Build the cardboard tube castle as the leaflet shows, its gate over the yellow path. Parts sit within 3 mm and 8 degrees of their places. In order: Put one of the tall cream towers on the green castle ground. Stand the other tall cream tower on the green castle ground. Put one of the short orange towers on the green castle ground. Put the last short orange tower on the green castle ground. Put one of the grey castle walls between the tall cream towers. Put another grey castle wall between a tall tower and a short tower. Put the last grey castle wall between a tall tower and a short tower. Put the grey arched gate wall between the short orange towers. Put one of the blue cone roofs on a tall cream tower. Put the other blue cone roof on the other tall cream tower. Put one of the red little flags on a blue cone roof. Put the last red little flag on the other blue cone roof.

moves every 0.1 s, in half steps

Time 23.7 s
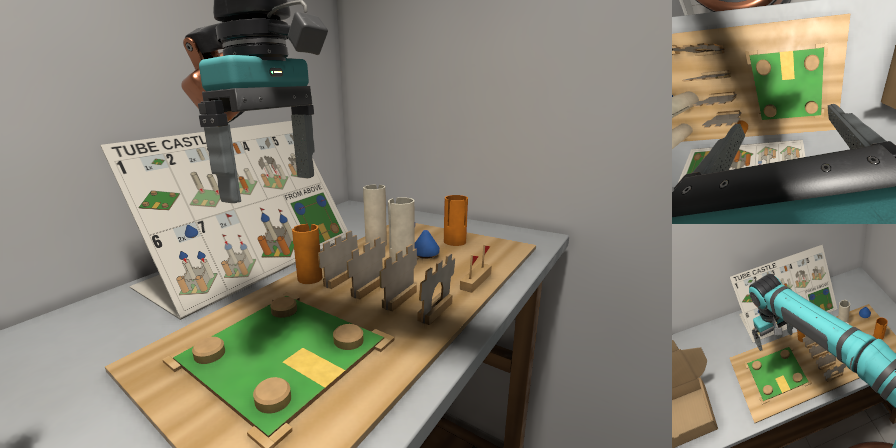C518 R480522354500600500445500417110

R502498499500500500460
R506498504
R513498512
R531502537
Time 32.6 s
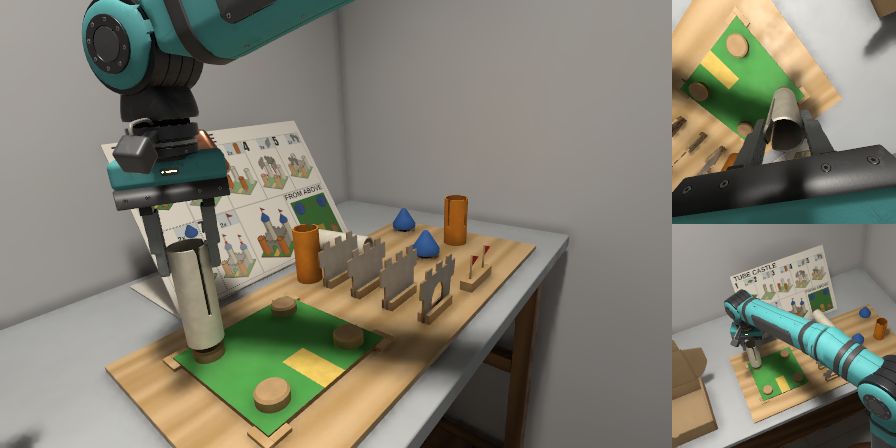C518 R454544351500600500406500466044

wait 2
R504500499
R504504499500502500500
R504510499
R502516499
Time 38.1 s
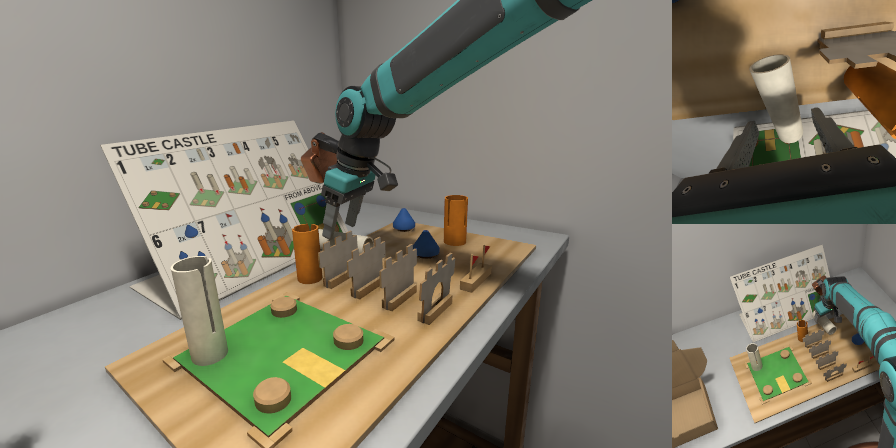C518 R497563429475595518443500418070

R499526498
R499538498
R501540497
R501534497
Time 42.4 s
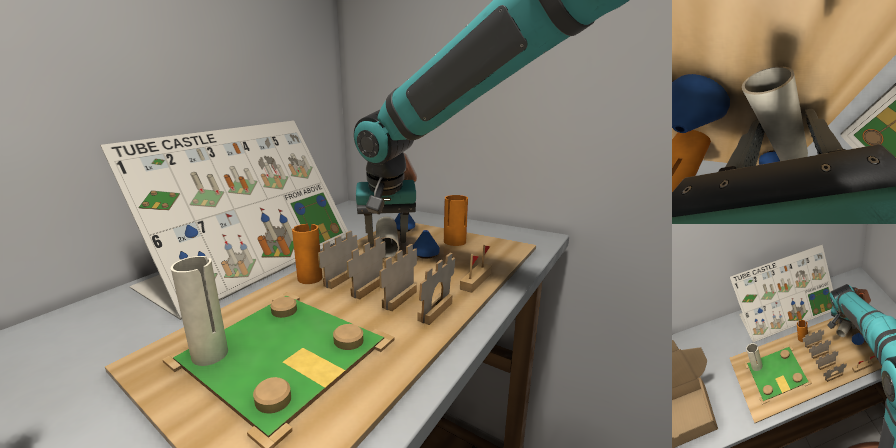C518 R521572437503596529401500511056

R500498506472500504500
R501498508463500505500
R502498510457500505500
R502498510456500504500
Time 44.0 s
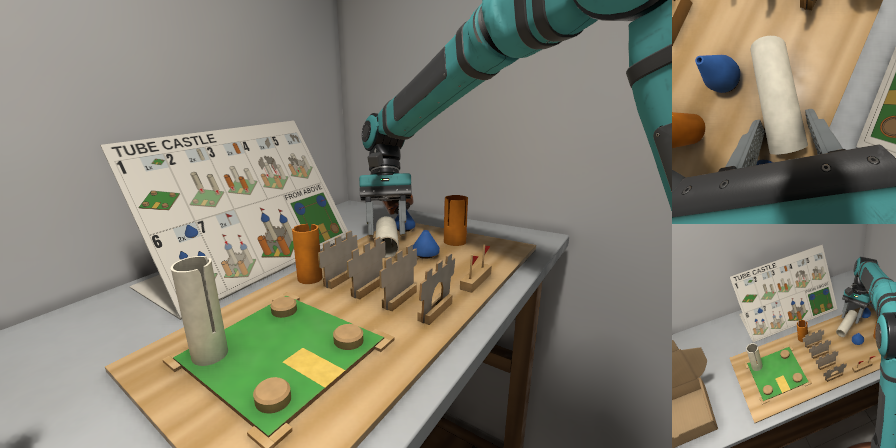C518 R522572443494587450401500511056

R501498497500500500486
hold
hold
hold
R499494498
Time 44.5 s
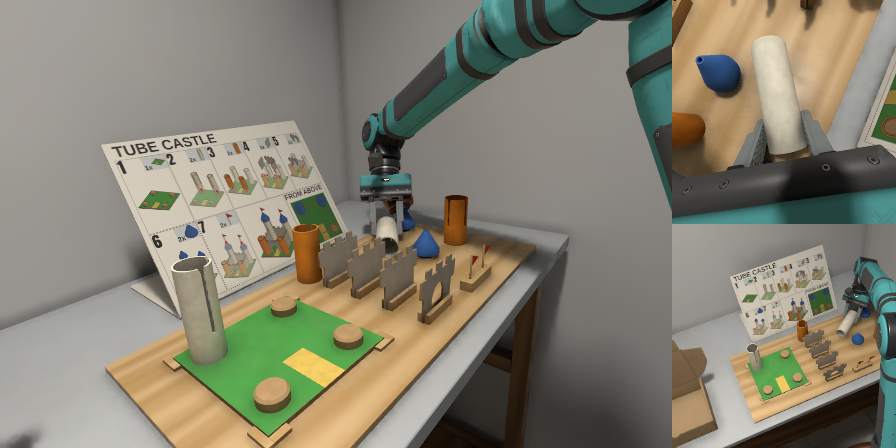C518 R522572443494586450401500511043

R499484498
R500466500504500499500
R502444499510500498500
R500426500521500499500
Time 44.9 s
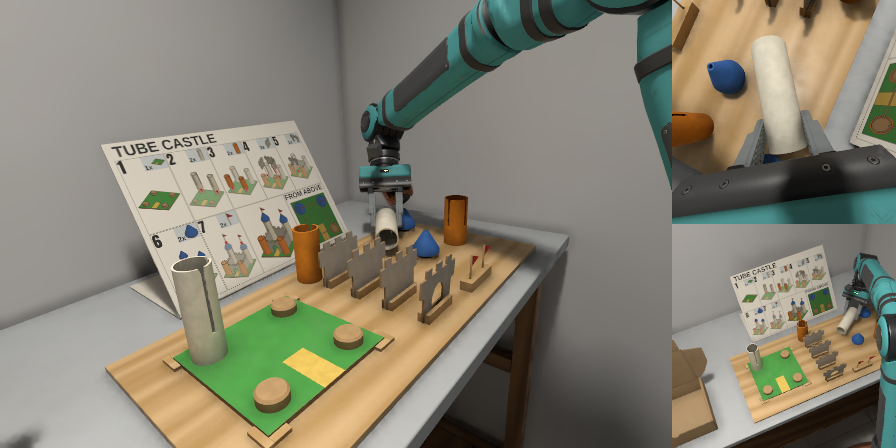C518 R522566443495588453401500511043

R501418502533500498500
R501420504545500496500
R501430504551500494500
R500446504554500495500
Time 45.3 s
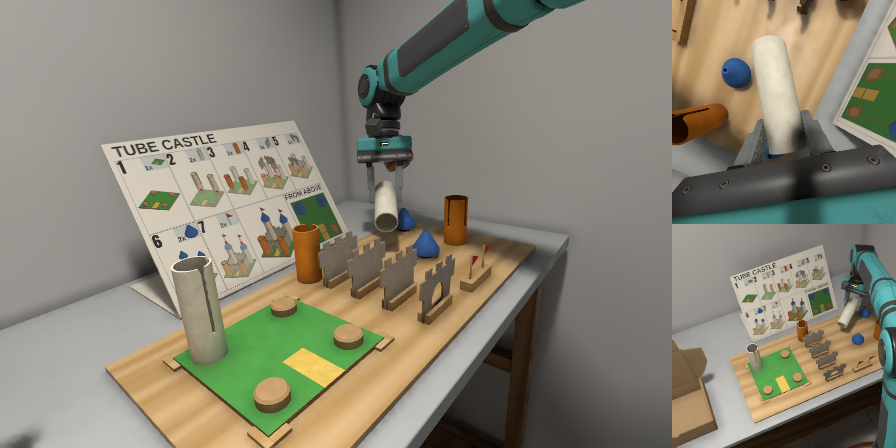C518 R522552444498598479401500511043

R500466506554500495500
R500482506555500494500
R502492506555500494500
R502494506555500494500
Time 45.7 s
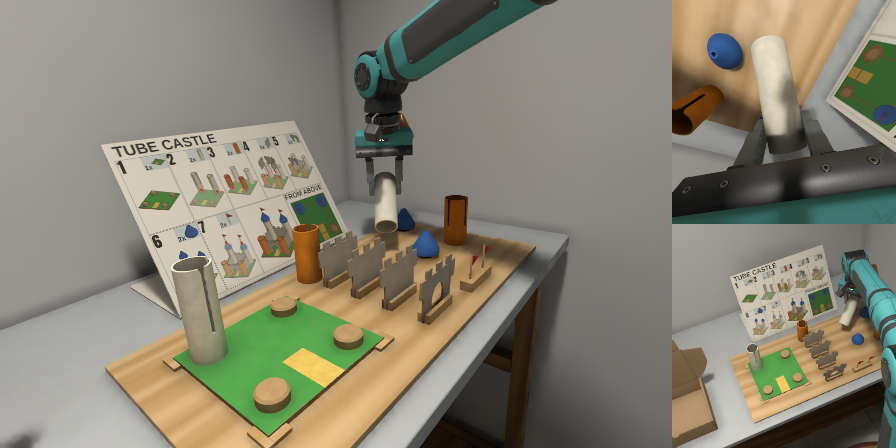C518 R522549446501600509401500511043

R502494506554500495500
R500494506554500495500
R500494506555500494500
R500492504555500494500
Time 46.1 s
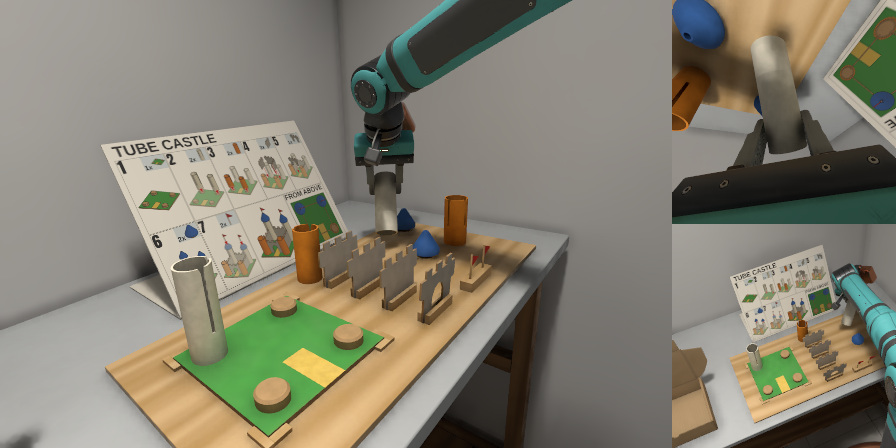C518 R522549448506589546401501511043

R501490504555500494500
R501490502554500495500
R501490502554498495500
R501490502552498495500
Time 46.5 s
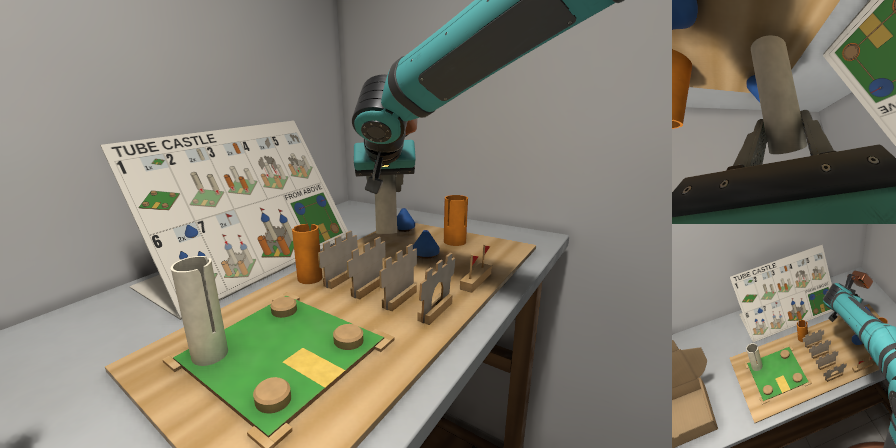C518 R522547448508568573401500511043

R500490500547498495500
R500496500537500497500
R497508499525500499500
R500512500
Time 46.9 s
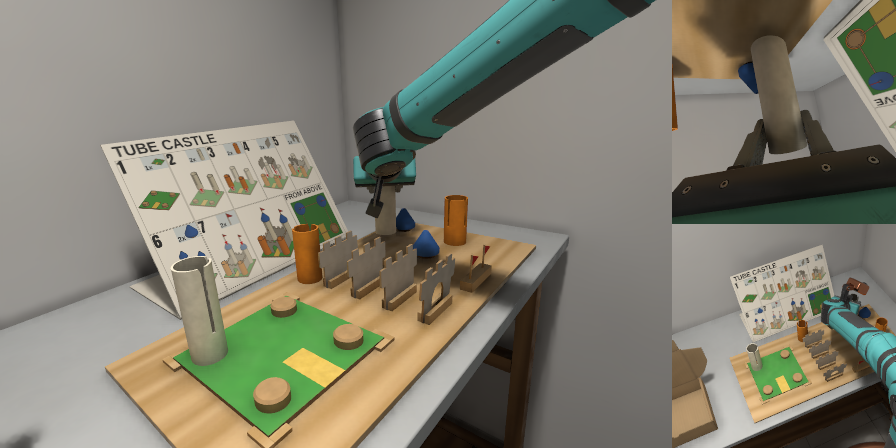C518 R522548449509551586401500511043

hold
hold
hold
R501500497
R501502497
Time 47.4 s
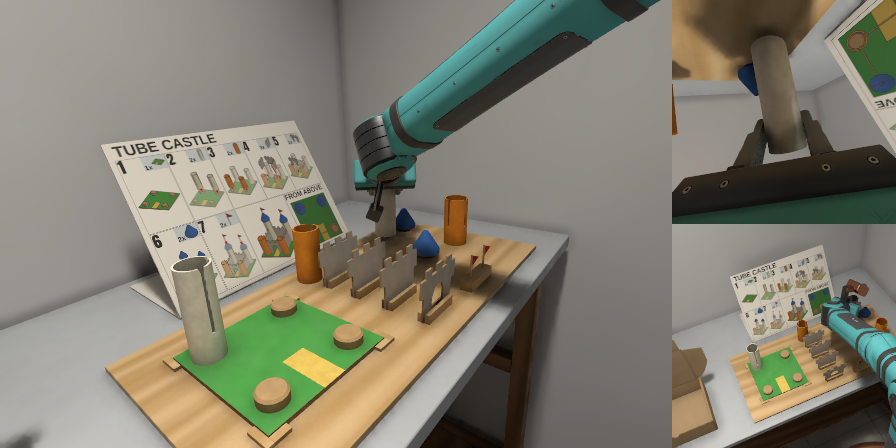C518 R522549449509550586401500511043

R501506497
R501508497
R501510497
R501510497
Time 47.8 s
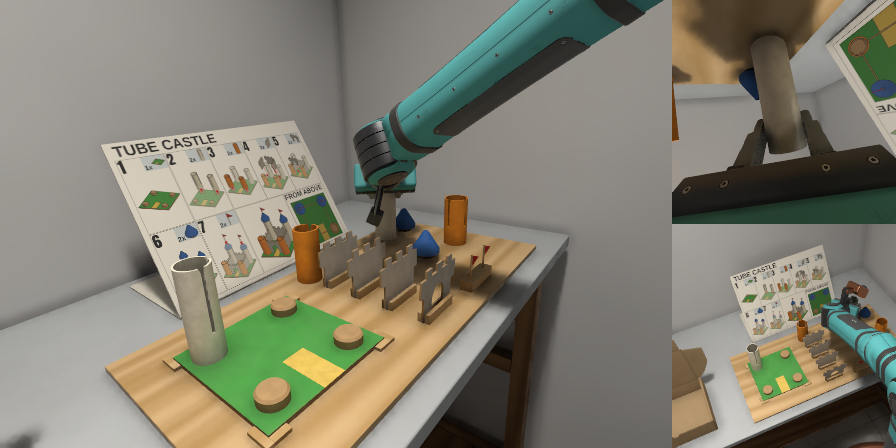C518 R522551448509550586401500511043

hold
R499502498
hold
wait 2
R502498499502500499516
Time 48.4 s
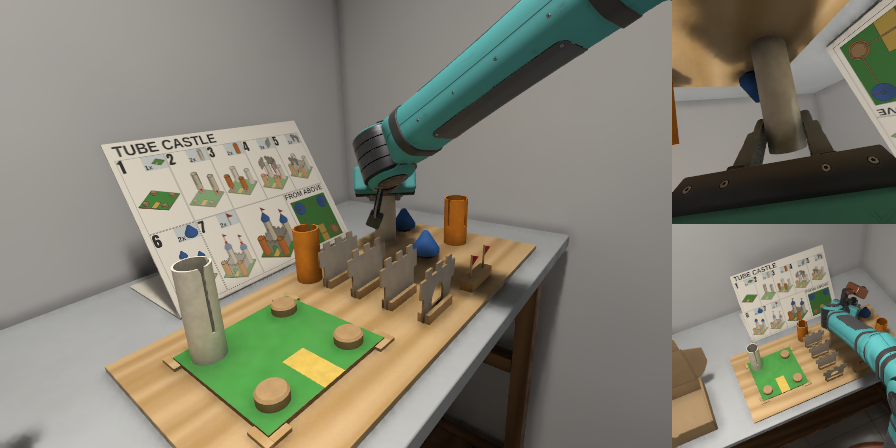C518 R522552448509550586401500511043

hold
hold
hold
R501490497
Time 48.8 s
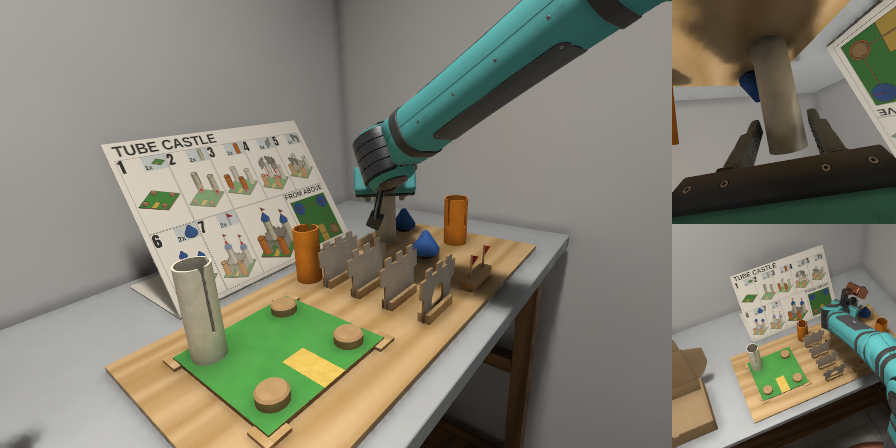C518 R522552449510550586401500511059

R501476497
R501452497498498501500
R499426498494494500500
R499422498487486500510
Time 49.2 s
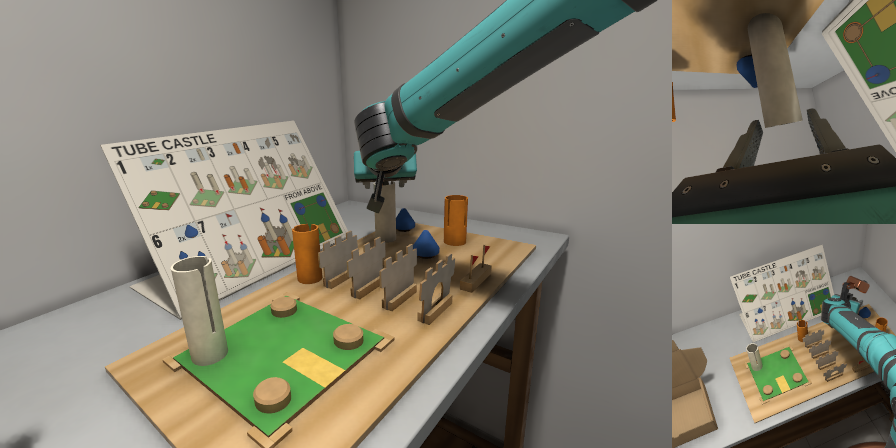C518 R522545448508551586400500510059

R497442497478474500500
R495464498470466501500
R493482498468462499500
R495492498467460498500
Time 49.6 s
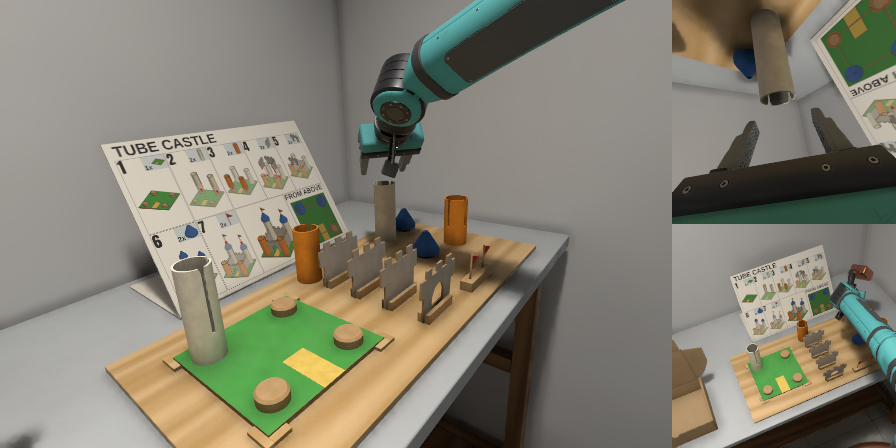C518 R521537448492567574401501488069

R496500495468460495500
R495502493467458491500
R495504493463456488500
R495504493462452484500
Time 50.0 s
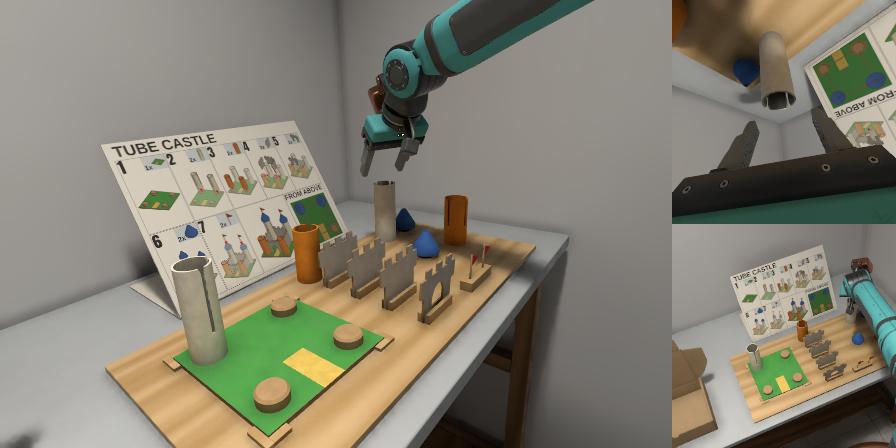C518 R520538448479582554407501463069

R496504491459446481500
R498504490456440474500
R503504490456436468500
R507504491458434462500
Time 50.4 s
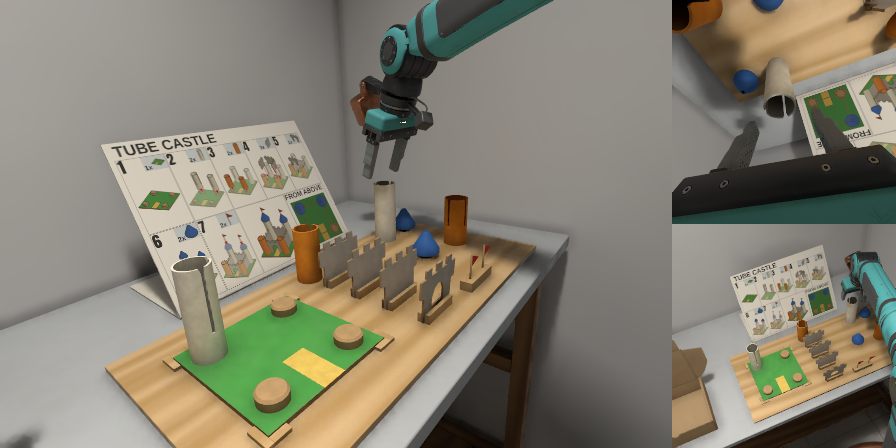C518 R520539447479594526424501435069

R510502492464438460500
R511500494471446462500
R509498495481460471500
R507498497488476481500
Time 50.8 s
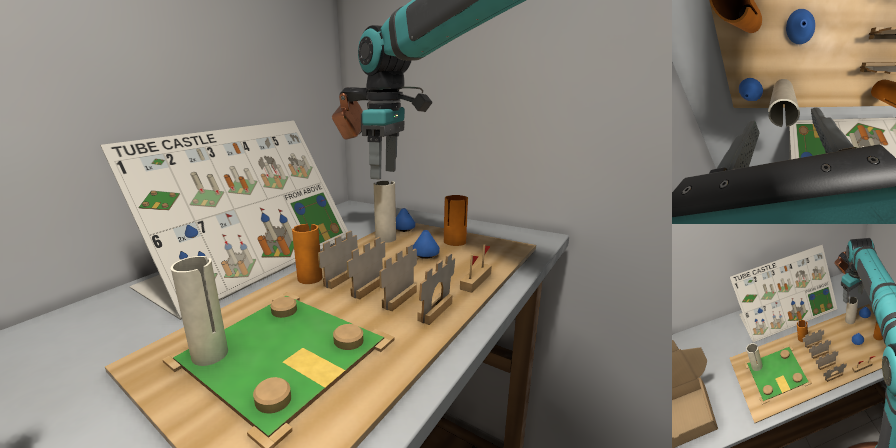C518 R522539446497600501453500412069

hold
R501498497499496496500
hold
hold
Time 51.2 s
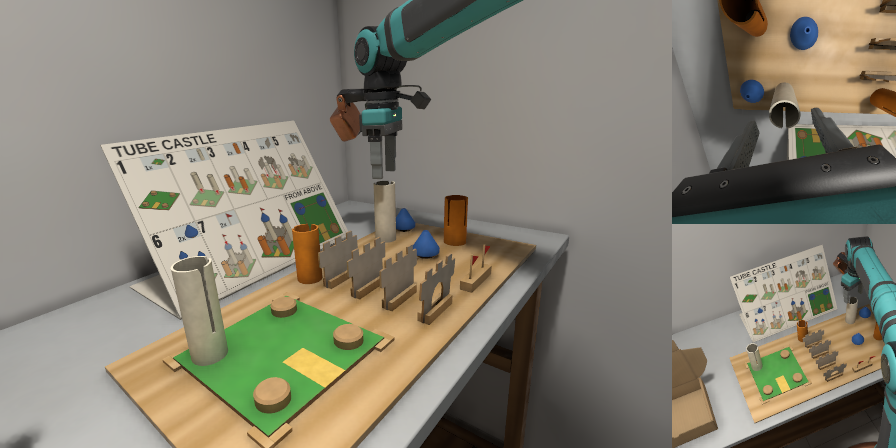C518 R522539446500600500456500410069

R501498497
hold
R501500497500506500500
R501502497500512500500
R501518497500530500500
R499538498500550500500
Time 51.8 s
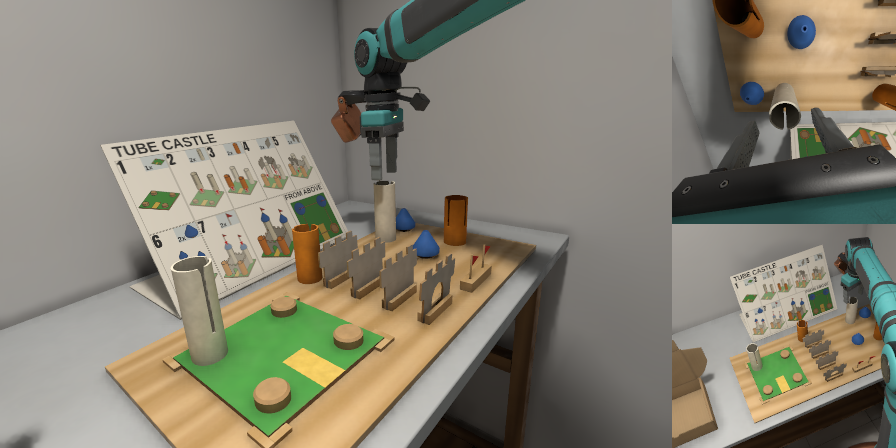C518 R522541446500600500449500414069

R499550498500562500500
R499550498502564499500
R500538496502550499500
R500522496502532499472
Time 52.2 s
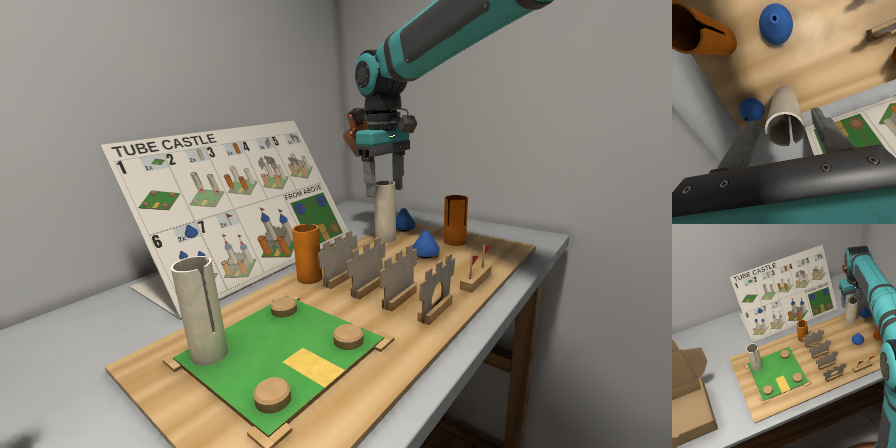C518 R522549446500600500423500436069

R500508496500514500500
hold
R499498498
hold
R498494494500496500500
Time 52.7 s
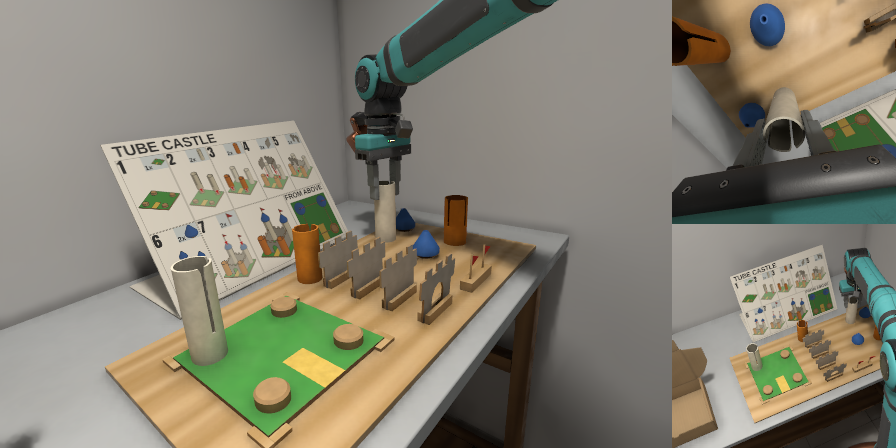C518 R522551446500600500417500444044

R494488489500490500500
R486472473500470500500
R473458457500448500500
R465448441501430502500
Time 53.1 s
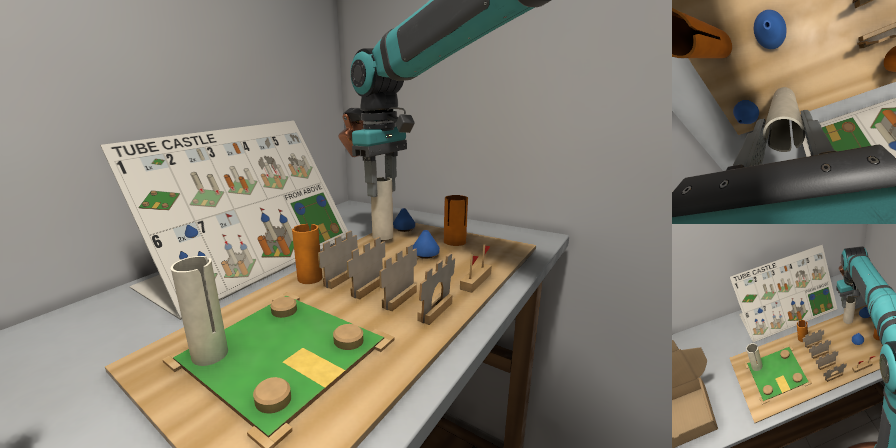C518 R519547442500600500427500431044

R459446432501420502500
R456446429500414500500
R456444429500412500500
R454444430500412500500
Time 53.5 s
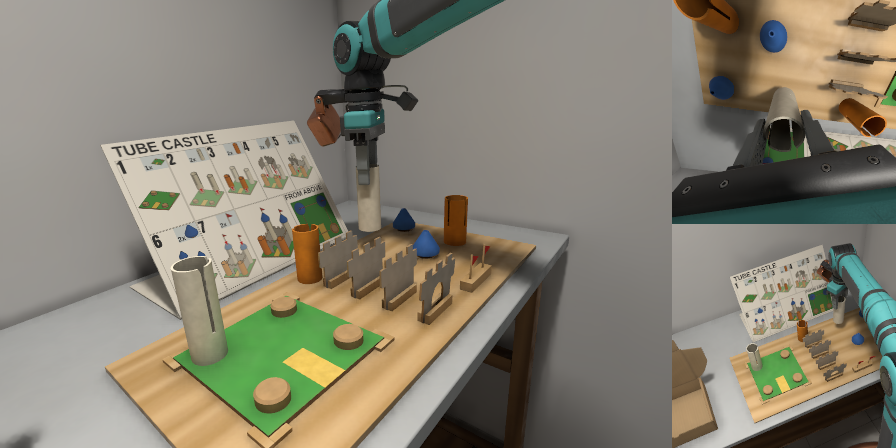C518 R511538430500600500472500404044

R456444429498412501500
R455444427498412501500
R456444429498414501500
R454446430500414500500
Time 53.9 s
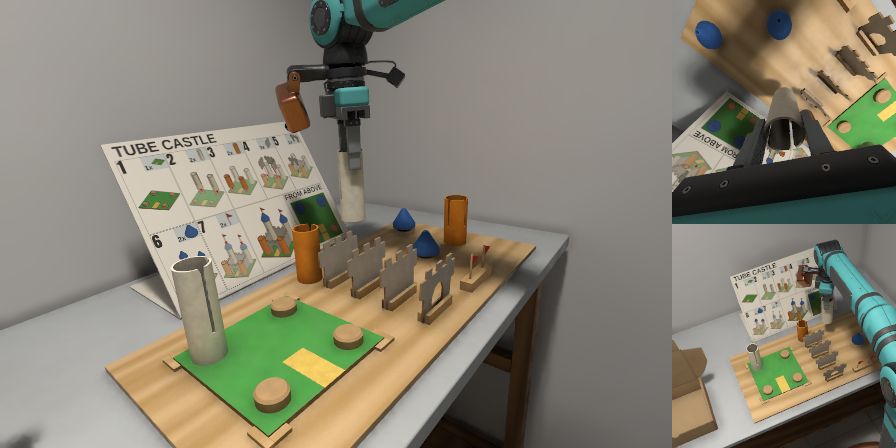C518 R503528417500600500528500404044

R456446429500414500500
R455456427498412501500
R456466429498412501500
R454480430498412501500
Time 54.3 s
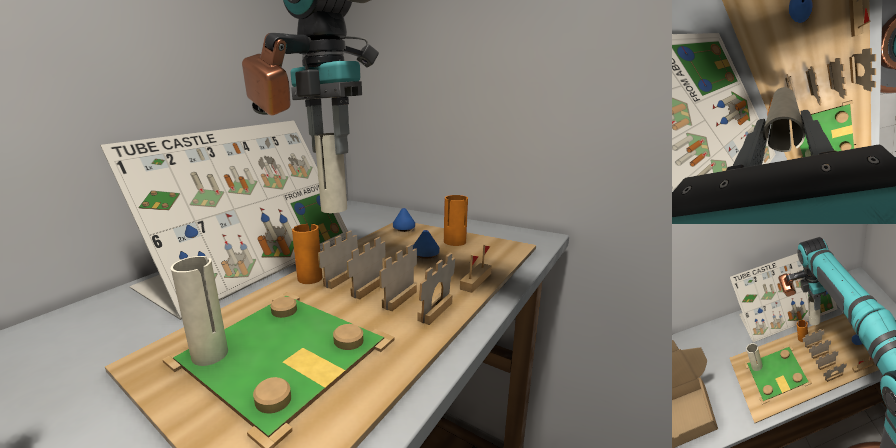C518 R494520404500600500575500433044

R456492429500414500500
R456510429500414500500
R456530429498412501500
R456548429498412501500
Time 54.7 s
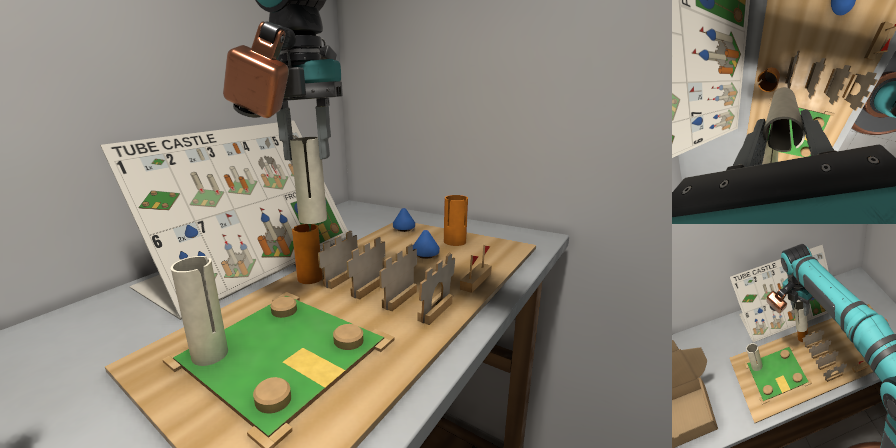C518 R486521392500600501599500483044

R456560429498412501500
R457566433500416500500
R461568436500422500500
R468566450498438501500
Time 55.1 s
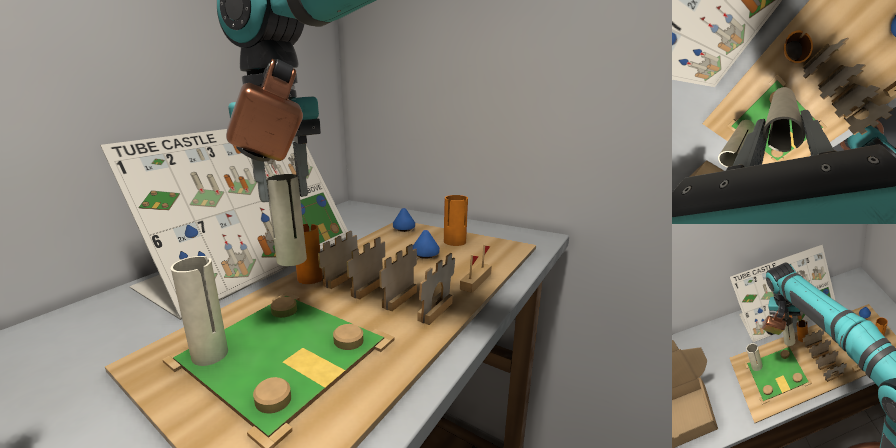C518 R479532381500600501595499530044

R480562465498458501500
R491546482498478501500
R496530491
R500512496500498500500
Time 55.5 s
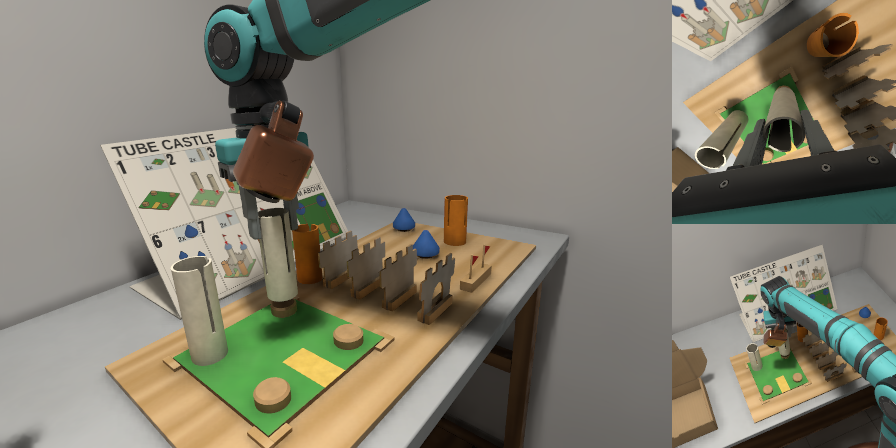C518 R475543375500600500584500554044

R502504499
hold
hold
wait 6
R501500502
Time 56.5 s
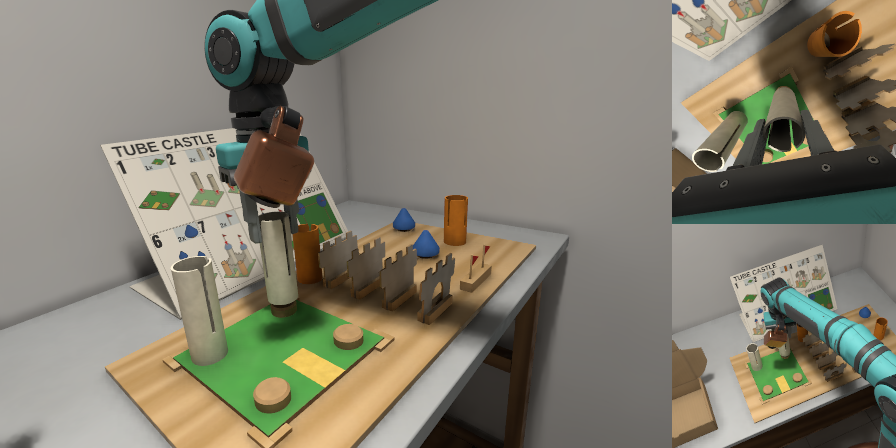C518 R475544375500600500584500554044

R501504502
R500512500
R502518499
R502522499
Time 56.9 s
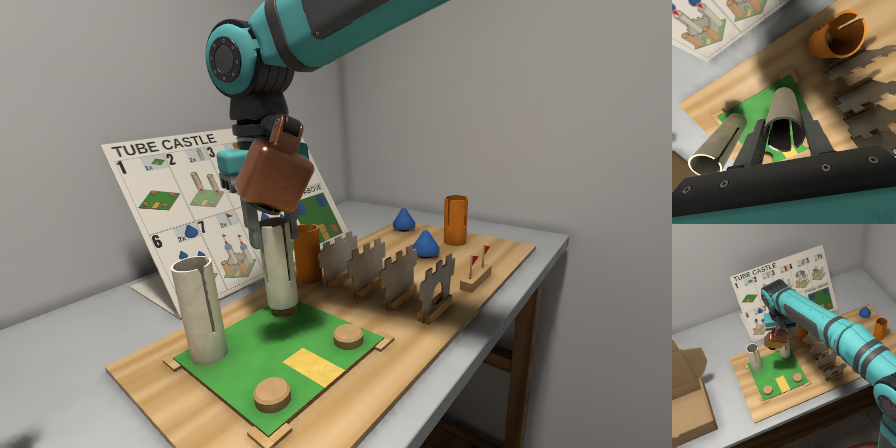C518 R475547375500600500584500554044

R502520499
R502516499
R502508499
R502502499
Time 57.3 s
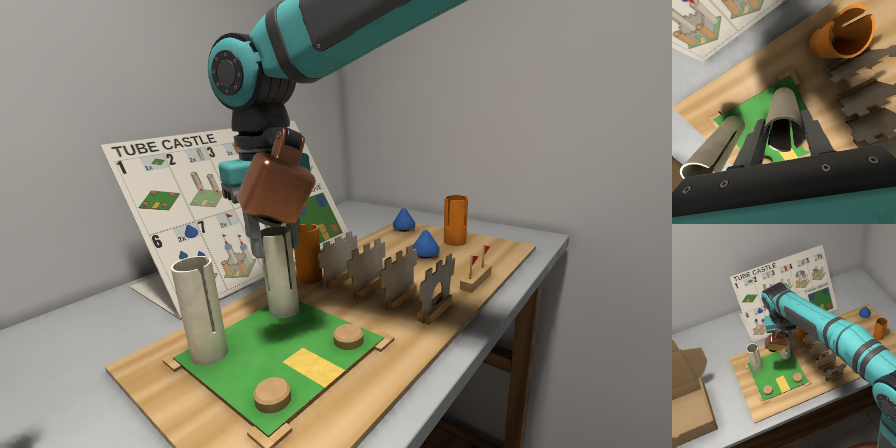C518 R475550375500600500584500554044

hold
hold
R502498499500498500516
hold
hold
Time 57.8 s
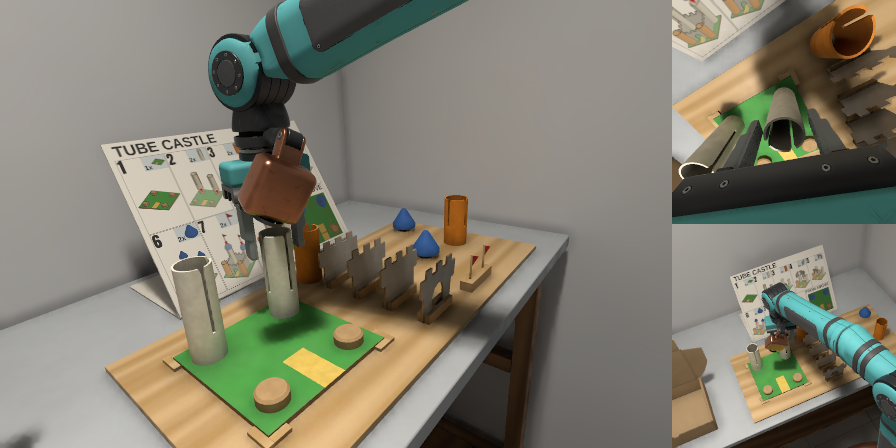C518 R475550375500600500584500554060

hold
R502490499
R502476499
R502454499501502502500
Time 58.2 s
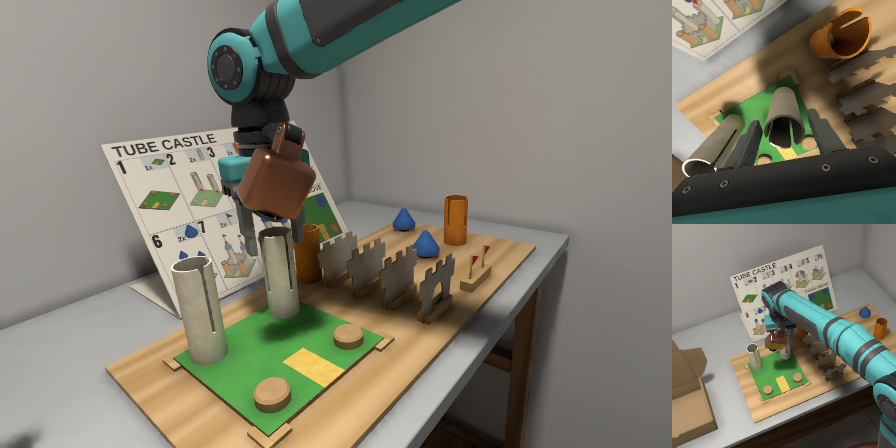C518 R475547375500600500584500554060

R503432501
R507432519500508500510
R513450546500516500500
R524482581500528500500
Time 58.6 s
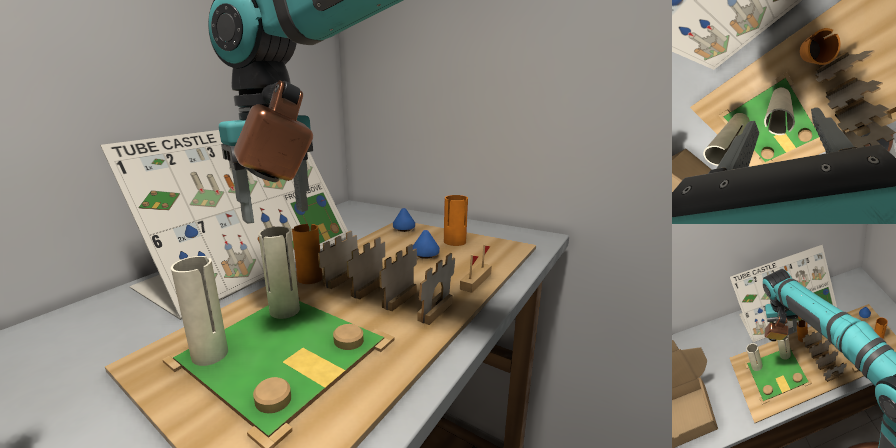C518 R476537380500600500587500549070

R533512609500538500500
R536534617500542500500
R531548604500538500500
R523544573502526499500
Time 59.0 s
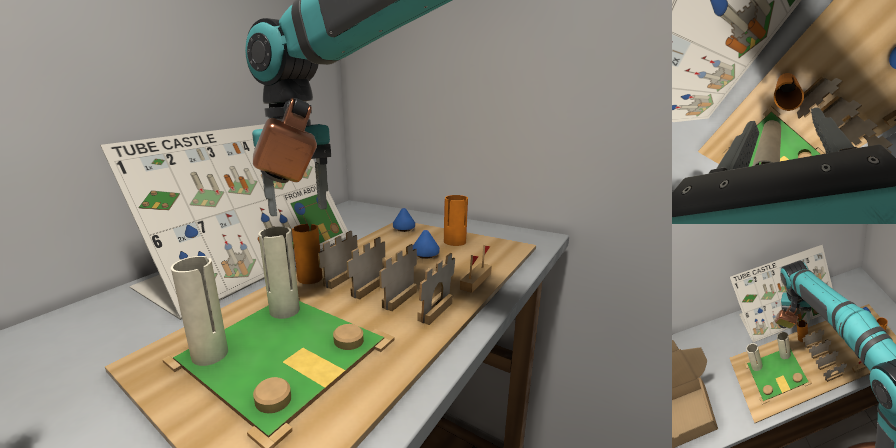C518 R482543400500600499597500526070

R513532540502514499500
R506516515
hold
hold
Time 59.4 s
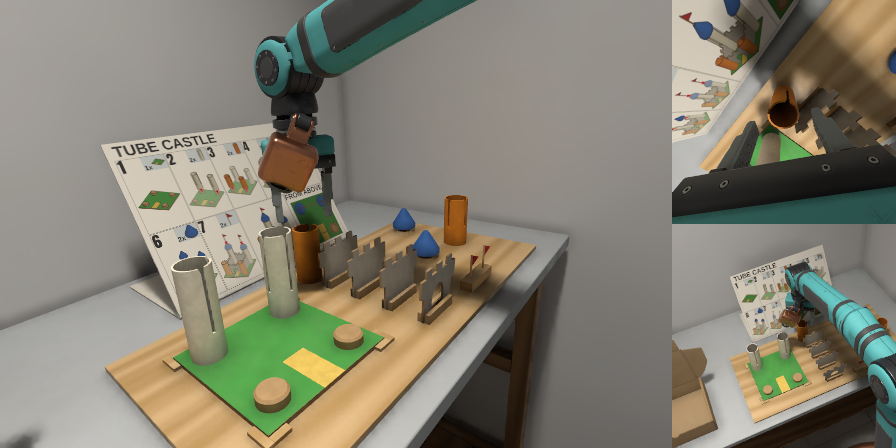C518 R483547403500600500597500522070

hold
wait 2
R502504499
R502514499
R502532499
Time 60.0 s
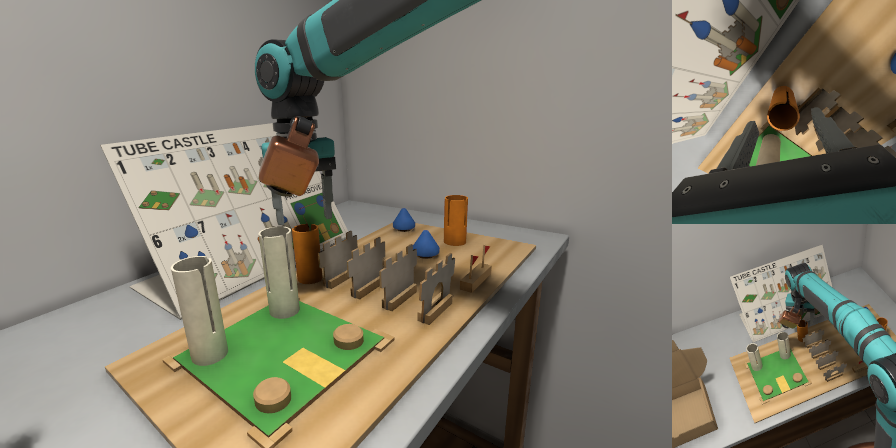C518 R483549404500600500597500522070

R501546497
R501548497
R501542497
R502528499
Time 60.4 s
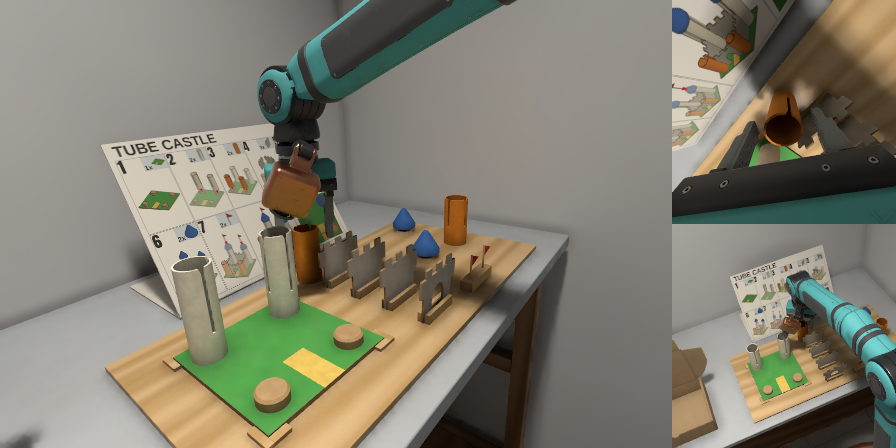C518 R483557403500600500597500522070

R502514499500500500472
hold
R501498497
hold
R499496498
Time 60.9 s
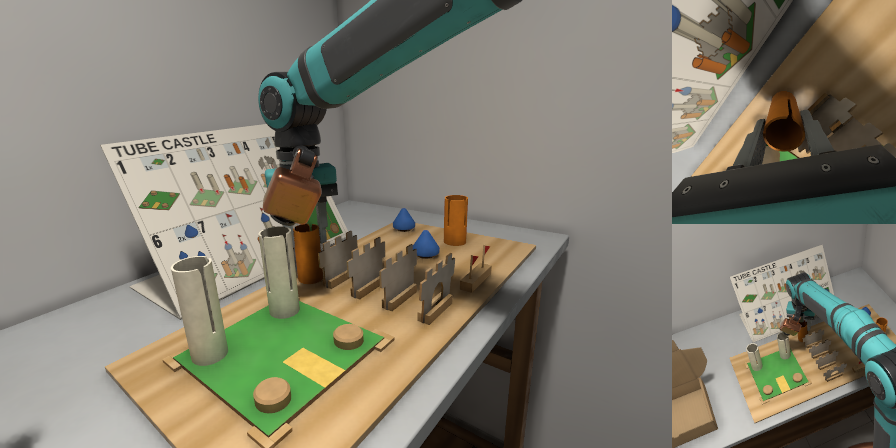C518 R483559403500600500597500522044

R500486500
R500468500
R502434499
R502402495
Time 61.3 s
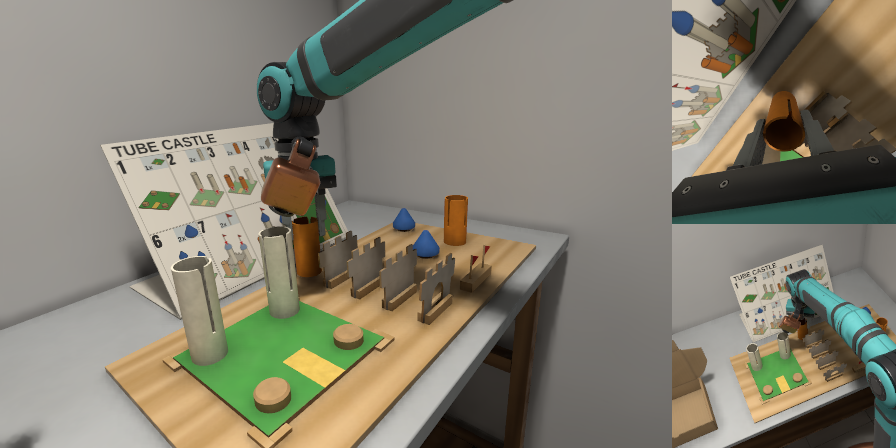C518 R483555404500600500597500522044

R501380487500502500500
R499374470500506500500
R498374437500510500500
R496378403500516500500
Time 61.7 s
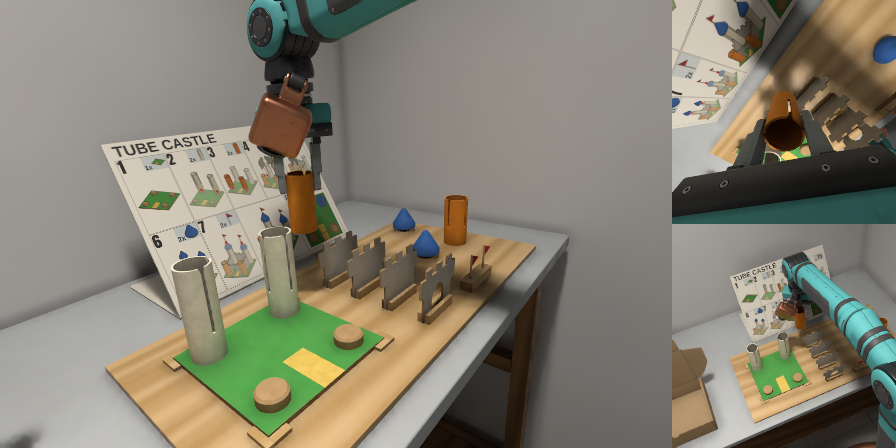C518 R483534400500600500598500520044

R493394374500520500500
R491420362500522500500
R491470358500524500500
R491520358498524501500
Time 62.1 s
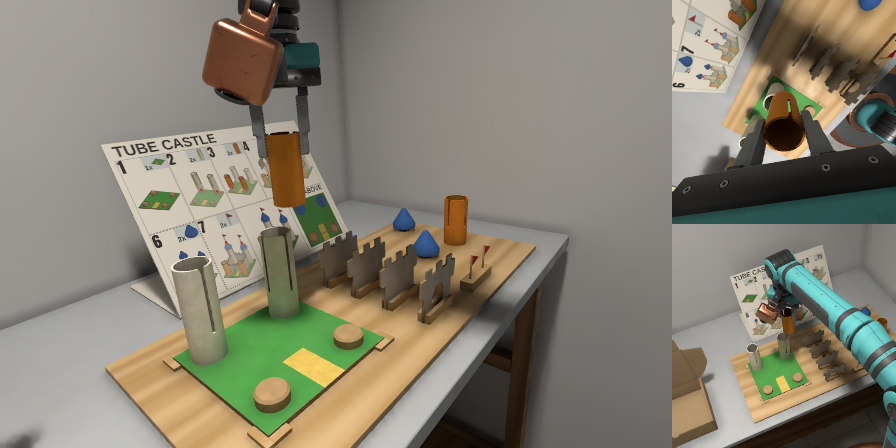C518 R481516375500600501600500506044

R491564358498524501500
R491592356498524501500
R493606357498522501500
R493610364498522501500
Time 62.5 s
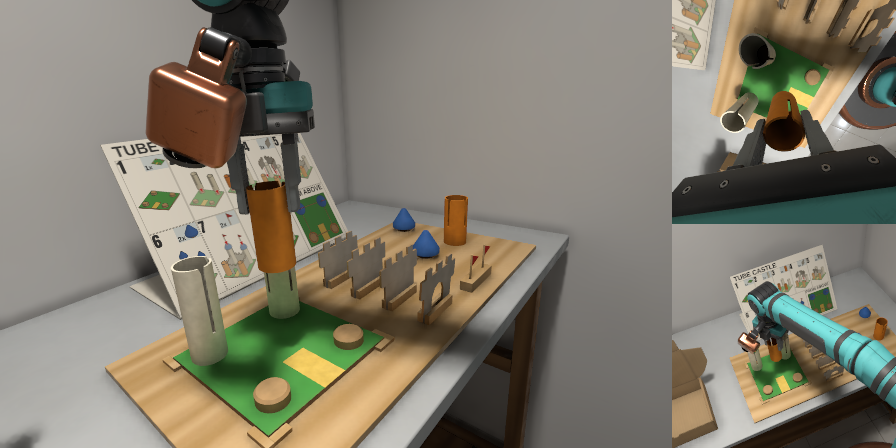C518 R479531349500600500600500491044

R495606384498518501500
R496600410498514501500
R498576445498508501500
R501548474
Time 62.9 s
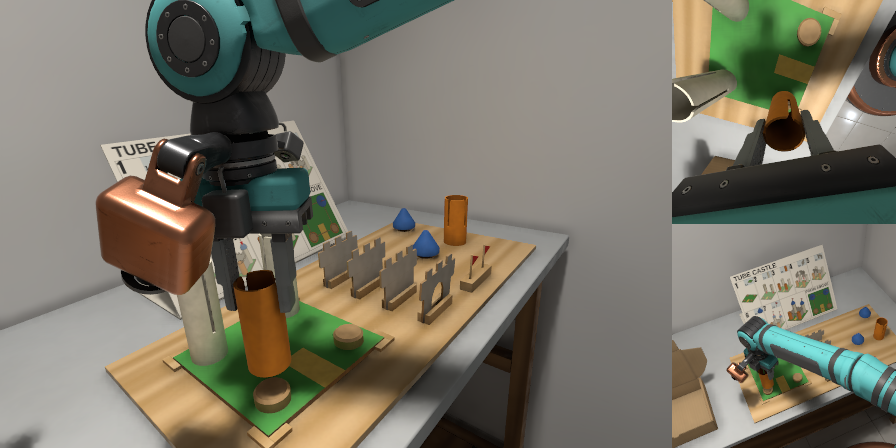C518 R478547333501600500598500482044

R501522491
hold
hold
hold
R503500501
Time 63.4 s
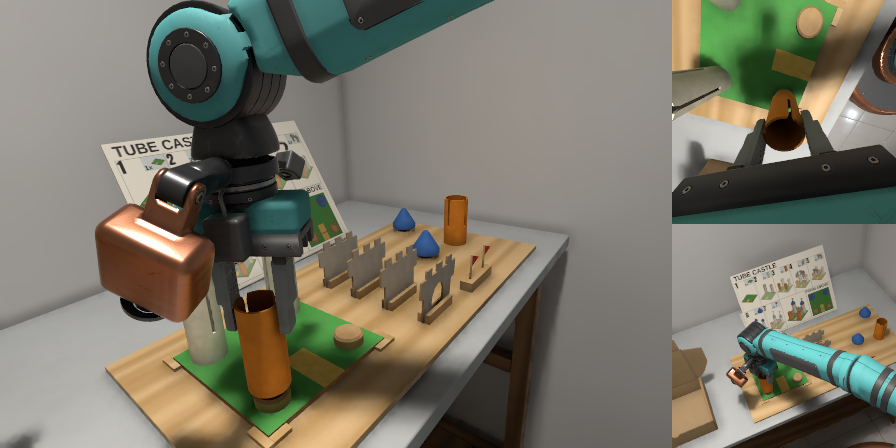C518 R478551331500600500598500481044

R504504500
R504512500
R502518499
R502522499
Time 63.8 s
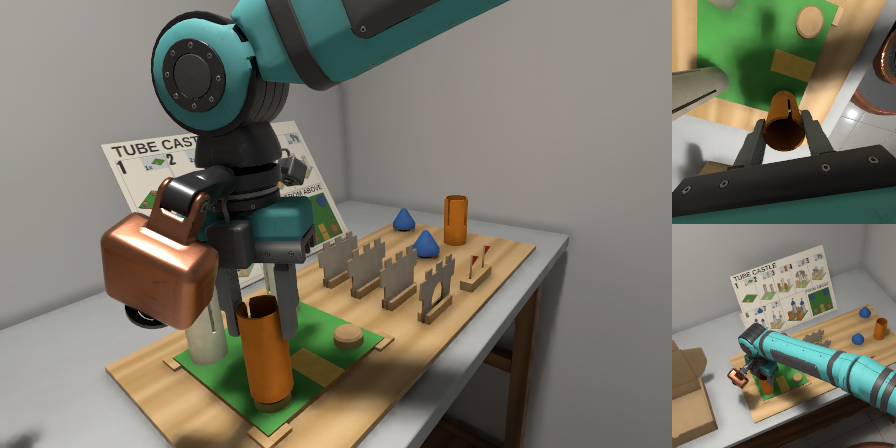C518 R478553331500600500598500481044

R502520499
R502514499
R502508499
hold
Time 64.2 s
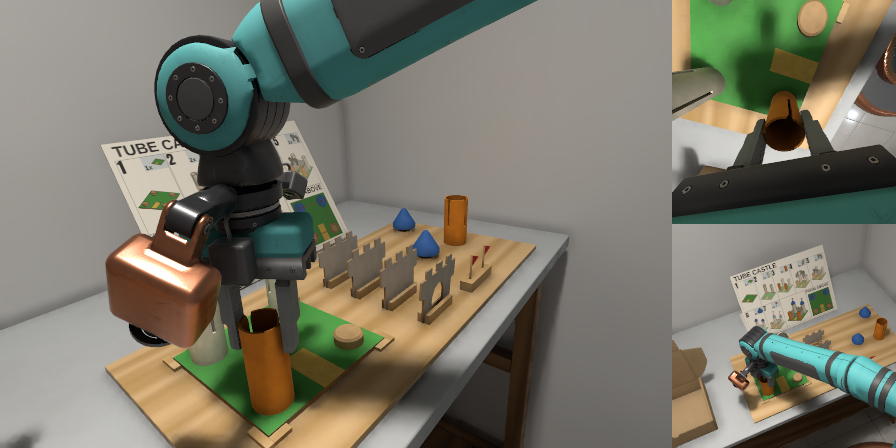C518 R478557331500600500598500481044

hold
hold
R503498501500500500516
hold
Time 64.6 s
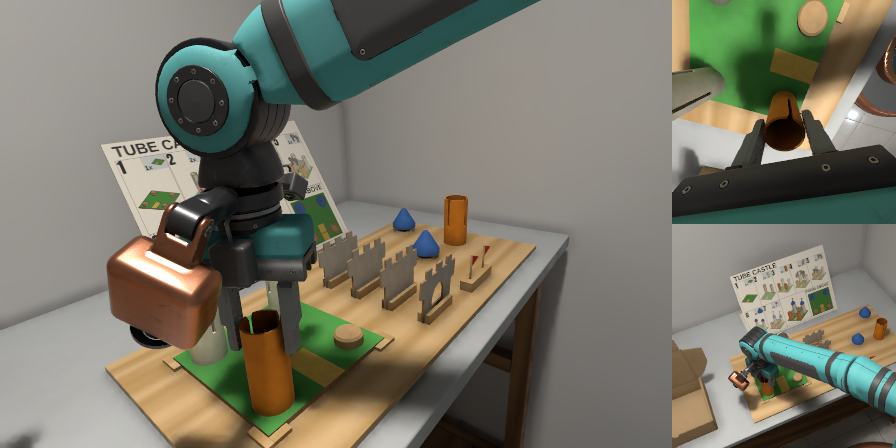C518 R478557331500600500598500481058

hold
hold
R502494499
R502482499
R502466499
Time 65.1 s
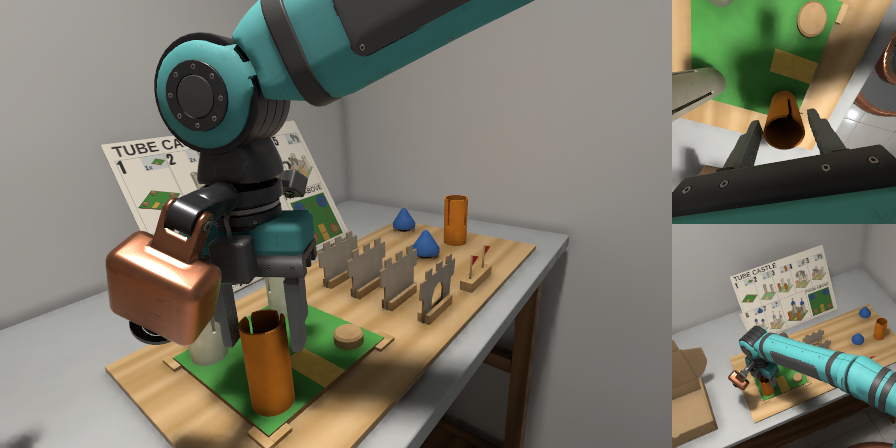C518 R478556331500600500598499481060

R502448499
R506436504501500502510
R517448521
R534468545500498500500
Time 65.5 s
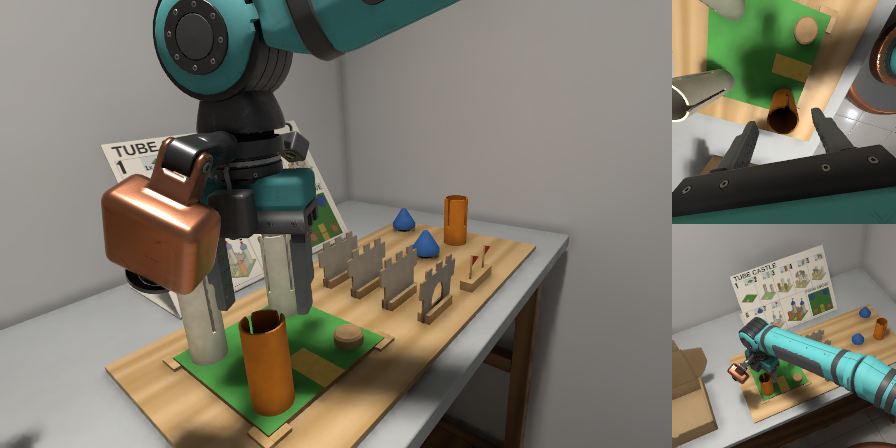C518 R480546333500600500598500481070

R556488575
R576496600500496500500
R589498616500494500500
R595498620502494499500
